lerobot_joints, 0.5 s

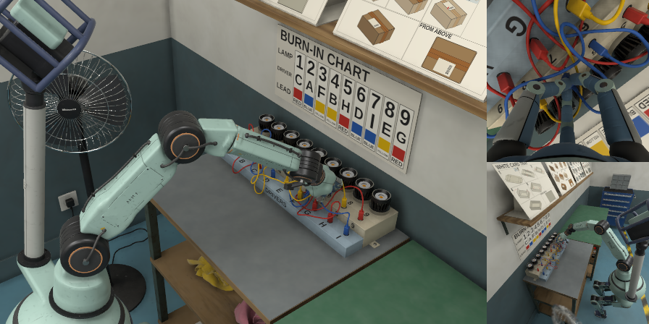R joints 21 28 80 54 38 -81, 674 -144 103, 63 23 -74, 67 32 67, 2, tips 0 -2 143, 12 5 146, -12 5 146. Torso joints 119. Base. Camera -354 -1086 1161, 49 65 -57, 80 -60 0
{"j1.pos": 21.4, "j2.pos": 28.2, "j3.pos": 80.5, "j4.pos": 53.9, "j5.pos": 37.5, "j6.pos": -81.3, "grip.pos": 2, "thumb_x.pos": 0.0, "thumb_y.pos": -2.0, "thumb_z.pos": 142.9, "index_x.pos": 11.5, "index_y.pos": 4.8, "index_z.pos": 145.8, "middle_x.pos": -12.2, "middle_y.pos": 5.1, "middle_z.pos": 145.6, "t1.pos": 118.7, "forward.pos": 0.0, "left.pos": 0.0, "turn_left.pos": 0.0}

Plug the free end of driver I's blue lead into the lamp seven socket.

{"j1.pos": 21.4, "j2.pos": 27.9, "j3.pos": 79.5, "j4.pos": 52.2, "j5.pos": 38.4, "j6.pos": -79.3, "grip.pos": 5, "thumb_x.pos": 0.0, "thumb_y.pos": 9.0, "thumb_z.pos": 135.8, "index_x.pos": -11.5, "index_y.pos": -7.3, "index_z.pos": 130.6, "middle_x.pos": 10.9, "middle_y.pos": -6.0, "middle_z.pos": 130.5, "t1.pos": 118.7, "forward.pos": 0.1, "left.pos": 0.0, "turn_left.pos": 0.0}
